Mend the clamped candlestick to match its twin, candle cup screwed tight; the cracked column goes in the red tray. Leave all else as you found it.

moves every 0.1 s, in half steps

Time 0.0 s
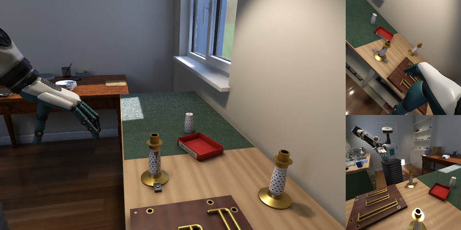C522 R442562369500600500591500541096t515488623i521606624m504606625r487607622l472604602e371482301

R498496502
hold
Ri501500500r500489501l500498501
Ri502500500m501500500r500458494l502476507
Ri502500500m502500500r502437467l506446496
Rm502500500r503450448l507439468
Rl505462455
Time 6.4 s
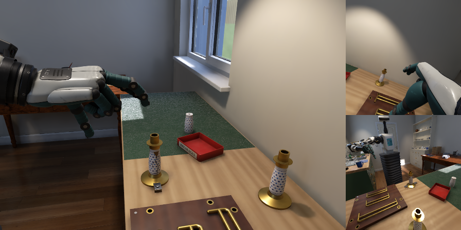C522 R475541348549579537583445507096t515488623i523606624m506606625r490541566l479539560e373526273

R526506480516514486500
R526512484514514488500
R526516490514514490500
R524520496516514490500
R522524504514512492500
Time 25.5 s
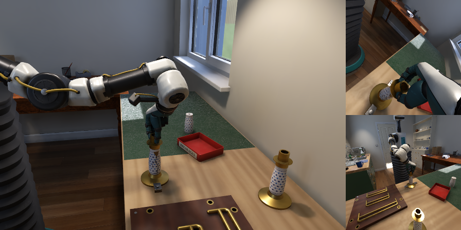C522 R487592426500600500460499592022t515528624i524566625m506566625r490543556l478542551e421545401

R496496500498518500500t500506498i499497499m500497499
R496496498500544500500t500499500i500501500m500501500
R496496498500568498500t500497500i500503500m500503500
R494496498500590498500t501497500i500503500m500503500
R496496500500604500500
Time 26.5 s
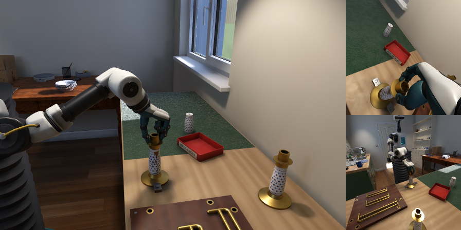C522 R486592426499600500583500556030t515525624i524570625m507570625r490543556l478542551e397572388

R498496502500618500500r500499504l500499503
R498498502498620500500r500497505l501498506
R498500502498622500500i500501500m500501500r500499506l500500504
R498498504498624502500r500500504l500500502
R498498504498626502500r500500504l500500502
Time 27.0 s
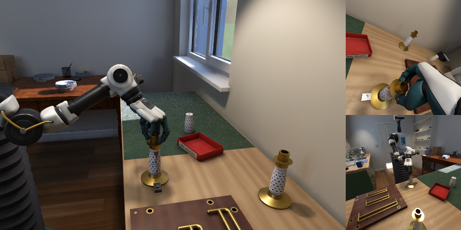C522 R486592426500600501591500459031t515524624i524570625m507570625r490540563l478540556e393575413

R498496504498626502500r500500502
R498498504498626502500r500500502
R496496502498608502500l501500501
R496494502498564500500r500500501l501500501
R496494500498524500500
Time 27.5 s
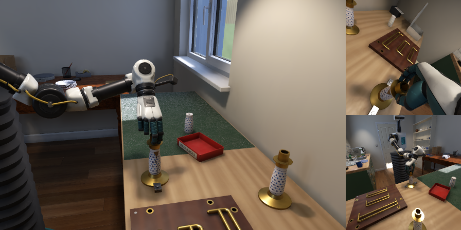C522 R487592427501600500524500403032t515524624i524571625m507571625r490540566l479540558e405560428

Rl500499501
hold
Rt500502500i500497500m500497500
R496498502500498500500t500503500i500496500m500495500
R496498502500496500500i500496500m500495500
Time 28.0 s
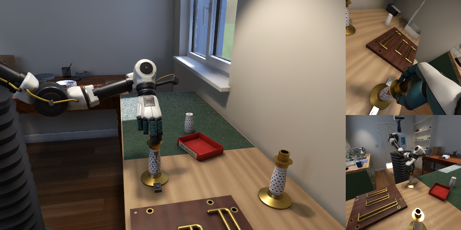C522 R487592426500600500522500402028t515525624i524568625m507568625r490540566l478539559e405560428

R496498502500496500500t500503500i500496500m500496500
R498496500500494500500i500501500m499500500
R498496500500482500500i499499500m500498499
R496496500500466500500t501513497i498493498m500493497r500500498l501501498
R496496500500438500500t502523492i498488496m500488495r500500497
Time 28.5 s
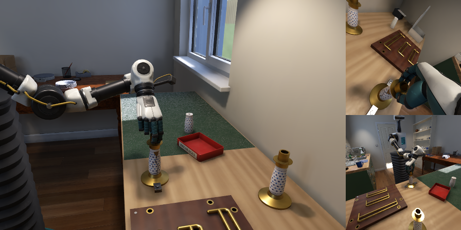C522 R486592426500600500534500406023t516527624i523567625m506566625r490540566l478539559e403563427

R496496500500410500500t501518495i499491498m500491497l501501497
R496496500500390500500i499491498m500490497r500500497
R496496500500384500500t500517495r500500497l500500498
R498496500500384500500t500516495r500500497l500500498
R498496500500384500500
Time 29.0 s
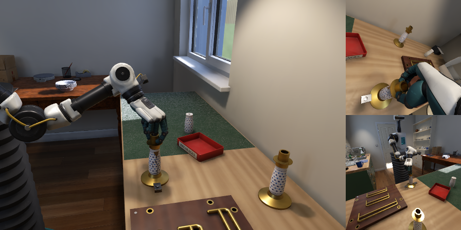C522 R486592426500600500590500457022t516529624i524566625m507565625r490540561l479540555e393575412

R496496500502384500500r500501497l500501498
R496496500502384500500
R496496500502384500500t499516495m499491496r500501497l500501498
R496496500500384500500t499515496i499492498m499491497l500501498
R496498500500384502500t499514496m500492497r500501498
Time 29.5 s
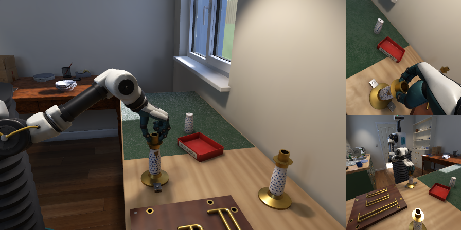C522 R486592426500600499581500559022t516529624i524566625m506565625r490541557l478541552e397572387

R496496500500384502500
R498496500502386502500r499501499
R498496500502388502500t500513496i499493498r499501499
R498496500502398502500
R496496500500410500500
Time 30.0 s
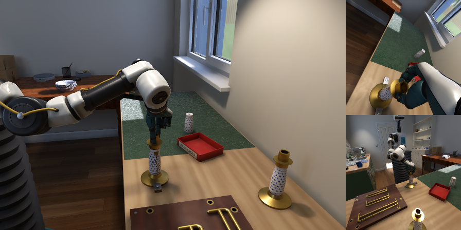C522 R487592426500600500500500600022t515528624i524565625m506565625r490543556l478542551e413557391

R496496500500422500500t501515496
R496496500500442500500
R496496500500470500500
hold
hold
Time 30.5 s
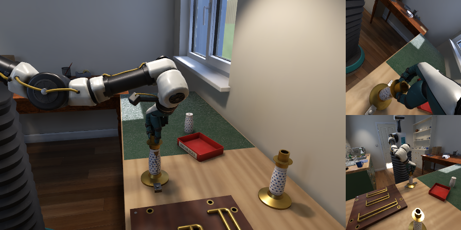C522 R487592426500600500460499592022t515528624i524565625m506565625r489543556l478542551e421545401

Ri499493498
R496496500498506500500t500507498i499497499m500496499
R496496500500518500500t500499500i500501500m500501500
R496496498500542500500t500498500i500502500m500502500
R496496498500568500500t500497500i500504500m500504500
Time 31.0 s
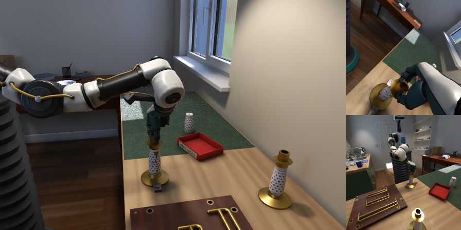C522 R487592426499600500478500598026t515526624i524568625m506568626r489543556l478542551e419550397

R494496500500590500500
R494496500500604498500i500501500
R494496502500612500500
R496496504500614500500
R496496506500614500500
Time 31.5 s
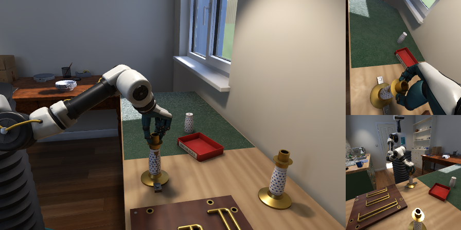C522 R486591426499600500563501578030t514524624i524570625m506570626r489543556l478542551e403566384

R496498504500616498500m500499500
R498498504500618498500m500501500r500500503l501498502
R498498502500620500500m500501500r500499504l501498503
R498498504500622500500i500501500r500499503l500499502
R498498502498624500500r501497504l500499505
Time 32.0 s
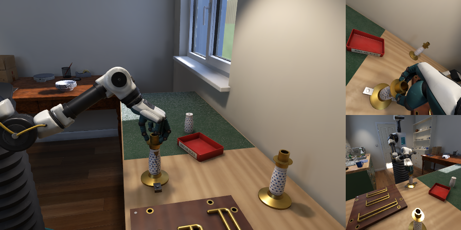C522 R486592426501600501599500489031t514524624i524570625m506571626r490541559l478540554e393576402

R498496504498624502500r500498504
R498496504498626502500t501499501
R498496504498626502500r500500502l501500502
R498498504498624502500r500500502l501500502
R496496502498608502500
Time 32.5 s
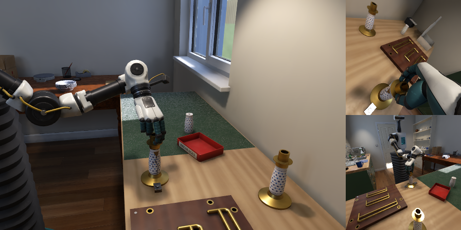C522 R487592426500600501540500408032t515523625i524570625m506571626r490540564l479539559e400566424

R496494502498564500500r500500502
R496494500498524500500r500501501
hold
hold
Rt500505500i500497500m500496500
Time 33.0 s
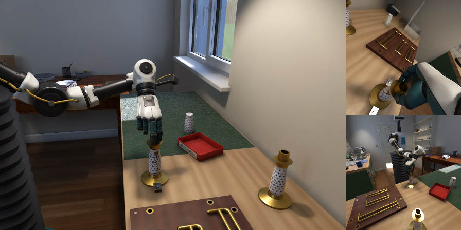C522 R486591426500600500522499402032t515523625i524570625m506570626r490540566l479539560e405560428

R498498502500498500500t500506500i500495500m500494500
R498498502500496500500t500506500
R496496502500492500500t500502499i499500500m500499499
R496496500500478500500t501509497i499497499m500497498r500500499l500500499
R496496500500462500500t501515495i499494498m500493497r500500497l500500497
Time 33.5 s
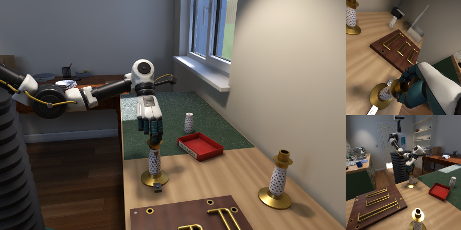C522 R486592427500600500532500405023t516528624i524567625m506566625r490540565l479539559e404561428

R496496500500432500500t501519494i499491497m499491496l501500497
R498496500502404500500t501521493i499489497m499490496r500500497
R496496498502386500500t501521493r500500497l501501497
R496494498500384500500t500522492m500490496
R498494500500384498500r500500497l500500498
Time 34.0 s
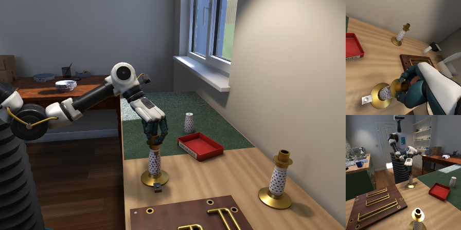C522 R486592426499600500592501460021t517530624i524566625m505565624r490540560l479540555e394574415

R498494500500384498500t500521493m500490497r500501497l500500498
R498494500500384498500
R498494500500384500500t500520494m500491497r500501498l500501498
R498496500500382500500t499518495i498491498r500501498
R498496500502382502500t499517495i498492498m501492497
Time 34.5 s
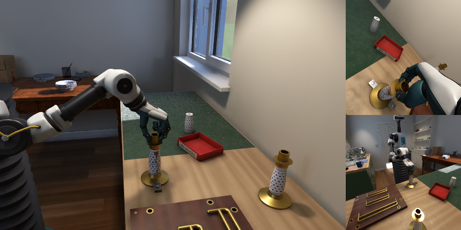C522 R486592426501600499584500554021t516529624i524566625m505565625r490542557l479541552e396573391

R498496500502384502500t499516495m501493497r499501499l500501499
R498496500502384502500t499514496i499493498r499501499
R498496500502386502500t499513496m500493498
R498496500502388500500i499494498
R498496502500400500500m500493498r500501500
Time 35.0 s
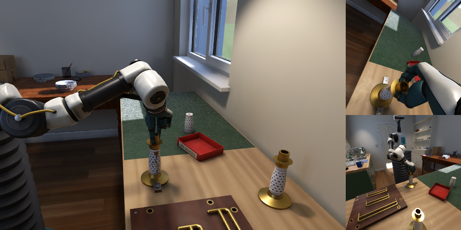C522 R487592426500600500504500600022t515529624i524566625m506566625r490542556l478542551e410559388

R498496502500412500500i499493498
R498494502500424500500t500515495
R496494502500448500500t500516495i499492498m500492497
hold
Rt500518495
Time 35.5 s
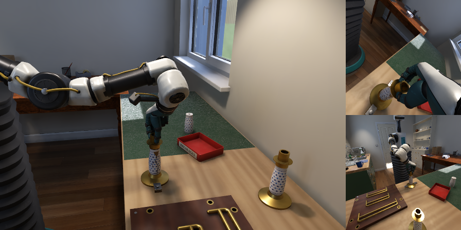C522 R487591426499600500460499592022t515529624i524566625m506565625r490543556l478542551e421545401

hold
hold
hold
R496496500500506500500t500513496i499494499m500494498
R496496500500518498500t500505499i500498500m500498500
R496496500500542498500t500499500i500501500m500501500
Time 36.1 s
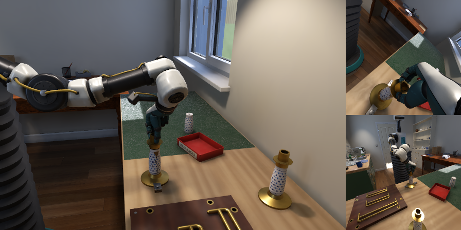C522 R487591426500600500465500594023t515528624i524566625m506566625r490543556l478542551e420547399

R496496500500568500500t500497500i500503500m500503500
R496496500500590500500t500497500i500504500m500503500
R494496500500604500500t501498500
R494498500500612500500t501498500i500500499r500499501l500500501
R494496502502614500500t500498500i500499500m500501500r500498503
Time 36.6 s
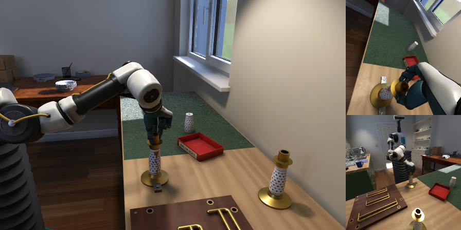C522 R486591426500600499538501592030t515525624i524570625m506569625r490543556l478542551e406564384

R496496504502614500500r500497504l501497503
R496496506500616500500l501497503
R498498504500618500500i499500500r500499503l501498503
R498498502498620500500
R498498502498622500500i500501500r500500502l501500502
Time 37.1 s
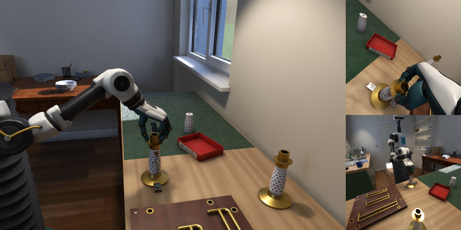C522 R486591426500600501598500520031t515523624i523569625m506570625r490540561l479539555e394575397

R498498502498624500500r500500502
R498498504498624502500r500500502l500500502
R498498504498624502500r500500502
R498496504498626502500r500500502l500500502
R498496502498626502500r500500502
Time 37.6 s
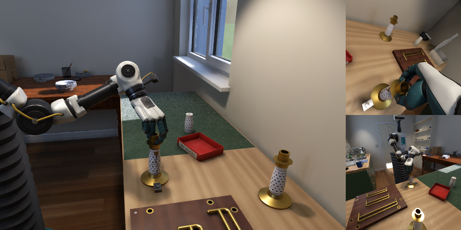C522 R487592426501600501566501425032t515523624i524570625m506570625r490540564l479539558e397570421

R496494502498608502500
R496494502498564502500l500501501
R494494500498524500500
hold
R496496500
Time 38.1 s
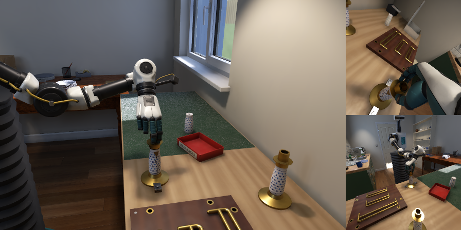C522 R486591426501600500522500402032t515523624i524570625m506570625r490540566l478539560e405560428

hold
Rt500504500i500497500m500496500
Rt500505500i500495500m500495500
R498498502500498500500t500505500m500495500
R498496502500496500500i500499499m500499499
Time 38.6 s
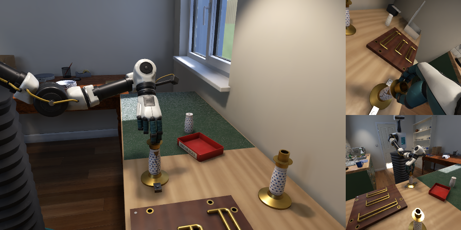C522 R487591426500600500523500403025t515527625i524567626m506566626r490540566l478539560e405560428

R498496502500494500500t501513496i499494498m500494497r500501498l501500498
R498496502500482500500t502523492i498490497m500489495r500500497
R498496500500466500500t503523492i498489497r500500497l501500497
R498496500500438500500i498488497m499488496r500500497
R498496500500408500500t502521493r500500497l500500498
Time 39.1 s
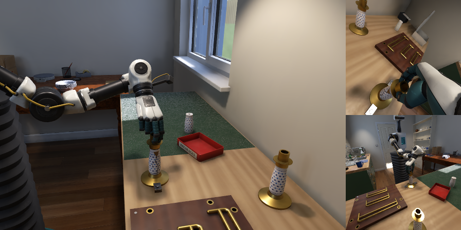C522 R487591427500600500545500410021t515529624i523566625m506566625r490540562l479539557e401565426

R498496500500390500500i499489497r500500497l500500498
R496496500500384500500t501520493i499490497m500490496r500500497l500500498
R498496498500384500500t501518494i499491498m501491497r500501497l500501498
R498496500500384498500t500517495i499492498m501492497l500501498
R498496500500384498500t500516495i499493498r500501498l500501498
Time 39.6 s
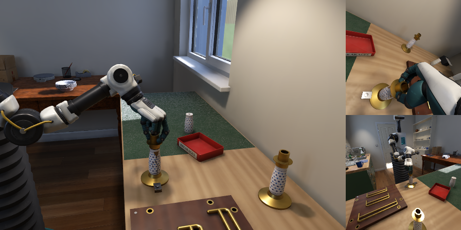C522 R487591426500600500599500485021t516528624i524565625m506565625r490541558l479540553e393576407

R498496500502386500500t499516495m500493497l500501498
R498496500502384502500t499515496i499494499m500494498r500501499
R498496500500384502500l500501499
R498496500500384500500r499501499
R498496500502384500500t499514496i499494498r499501499
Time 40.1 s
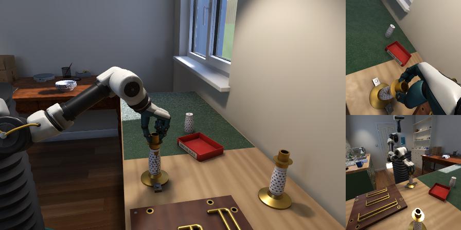C522 R487591426500600499567501574022t516528624i524565625m506565625r490542557l478542551e400569385

R498496500502386502500t499513496i499495498m500494498
R498496500500390502500t499512497r500501499
R498496500500400500500
R498496502500412500500t499514496i499493498m500493497
R498496500500420500500t499515495
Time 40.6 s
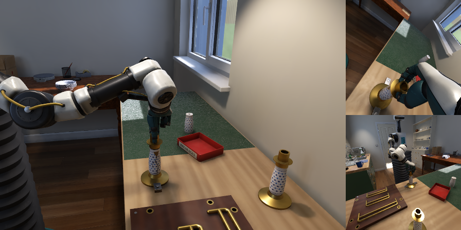C522 R487591426500600500486500599022t516528624i524566625m506565625r490543556l478542551e416553394

R498496502500442500500
R496496502500470500500
Rt499517495i498492498m500492497
R496496500t499519494m500491497
Ri498491498
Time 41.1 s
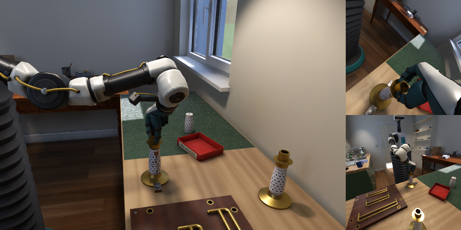C522 R487591426500600500460499592022t515529624i524566625m506565625r490543556l478542551e421545401

Rt500514497i499494499m500493498
R496496500500508500500t500504499i500498499m500498499
R496496500500520500500t500499500i500501500m500501500
R496496500498546500500t500497500i500504500m500503500
R496496500498570500500i500503500
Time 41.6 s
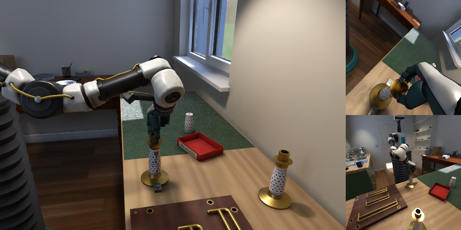C522 R487591426500600499480500598027t515526624i524569625m507568625r490543556l478542551e418550397

R494496498500592500500
R494496498500606498500i500499500m500501500
R494496502500612500500t500499500i499500500m500502500r500498502l501498502
R494496504502614500500i500499500
R496496504502614500500r500499502l500499502
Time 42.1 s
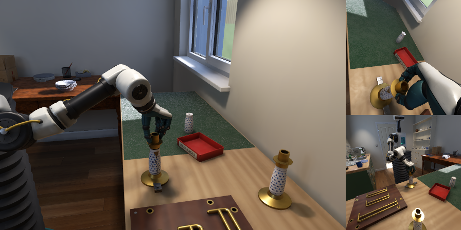C522 R486591426499600500564500576030t515525624i524569625m507570625r490541558l479540553e402567384

R498498504500616498500r500500501
R498498504500618500500r500501501
R498498504500620500500i500501500r500500501l500500501
R498498502498620500500t500499500r500500503l500500502
R498498502498622502500r500500504
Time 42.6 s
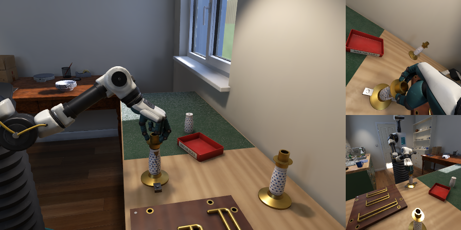C522 R486591426501600501599500487031t515524624i524570625m507570625r490541560l478540555e393576403

R498496504498624502500r500500504
R498496504498626502500r500500503l501500502
R498496504498626502500r500500502
R498496502498626502500r500500502
R496494502496604502500l500500502
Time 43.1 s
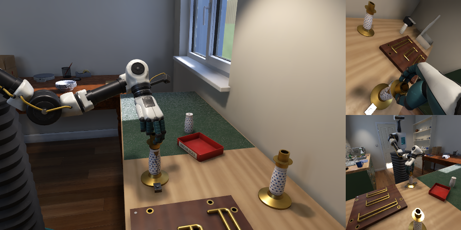C522 R487591426501600501538501407031t515524624i524570625m507570625r490541565l479540557e401565425

R496494502498560502500r500499501
Rr500499501
R496496500500502500500l500499501
hold
hold
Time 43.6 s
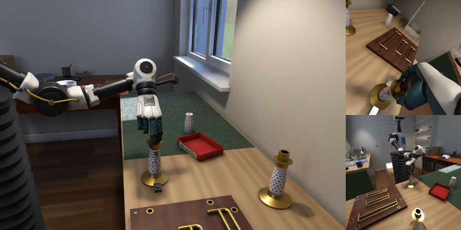C522 R487591426500600500522500402031t515524624i524570625m507570625r490540566l478539559e405560428

Rl501500501
hold
Rt500504500i499496500m500495500
R496496500500498500500
Rt500504500i500496500m500495500
R496498500500496500500t500499500i500499500m500499500
